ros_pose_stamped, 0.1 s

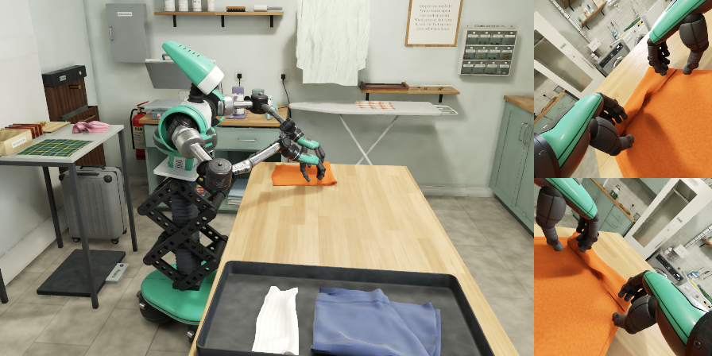R 588 -99 178, 22 8 -97, 91 35 24, 30, tips 15 24 124, 21 69 125, 4 70 125, -13 69 121, -28 72 109. L 587 64 180, 23 -8 -97, -91 34 -24, 30, tips 15 -24 124, 21 -69 125, 4 -70 125, -13 -70 122, -28 -72 109. Base. Camera 605 -1904 879, -11 92 -37, 99 12 0
right_pose: {position: {x: 0.5881, y: -0.0989, z: 0.1776}, orientation: {x: 0.564, y: 0.817, z: 0.097, w: 0.070}}
right_gripper: {position: 0.0299}
right_thumb: {thumb_x: 0.0149, thumb_y: 0.0244, thumb_z: 0.1243}
right_index: {index_x: 0.0210, index_y: 0.0692, index_z: 0.1252}
right_middle: {middle_x: 0.0037, middle_y: 0.0696, middle_z: 0.1250}
right_ring: {ring_x: -0.0127, ring_y: 0.0694, ring_z: 0.1212}
right_little: {little_x: -0.0276, little_y: 0.0717, little_z: 0.1090}
left_pose: {position: {x: 0.5868, y: 0.0644, z: 0.1797}, orientation: {x: -0.566, y: 0.816, z: -0.099, w: 0.071}}
left_gripper: {position: 0.0301}
left_thumb: {thumb_x: 0.0153, thumb_y: -0.0242, thumb_z: 0.1244}
left_index: {index_x: 0.0208, index_y: -0.0692, index_z: 0.1253}
left_middle: {middle_x: 0.0037, middle_y: -0.0695, middle_z: 0.1250}
left_ring: {ring_x: -0.0125, ring_y: -0.0696, ring_z: 0.1215}
left_little: {little_x: -0.0280, little_y: -0.0716, little_z: 0.1088}
base: {forward: 0.0000, left: 0.0000, turn_left: 0.000}

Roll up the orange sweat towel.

right_pose: {position: {x: 0.5854, y: -0.1002, z: 0.1771}, orientation: {x: 0.565, y: 0.822, z: 0.058, w: 0.045}}
right_thumb: {thumb_x: 0.0148, thumb_y: 0.0246, thumb_z: 0.1243}
right_index: {index_x: 0.0209, index_y: 0.0699, index_z: 0.1252}
right_middle: {middle_x: 0.0041, middle_y: 0.0692, middle_z: 0.1253}
right_ring: {ring_x: -0.0127, ring_y: 0.0703, ring_z: 0.1216}
right_little: {little_x: -0.0273, little_y: 0.0714, little_z: 0.1088}
left_pose: {position: {x: 0.5836, y: 0.0654, z: 0.1782}, orientation: {x: -0.564, y: 0.822, z: -0.059, w: 0.044}}
left_gripper: {position: 0.0304}
left_thumb: {thumb_x: 0.0153, thumb_y: -0.0243, thumb_z: 0.1244}
left_index: {index_x: 0.0208, index_y: -0.0690, index_z: 0.1253}
left_middle: {middle_x: 0.0039, middle_y: -0.0699, middle_z: 0.1249}
left_ring: {ring_x: -0.0126, ring_y: -0.0700, ring_z: 0.1213}
left_little: {little_x: -0.0277, little_y: -0.0715, little_z: 0.1095}
base: {forward: 0.0002, left: -0.0001, turn_left: 0.000}
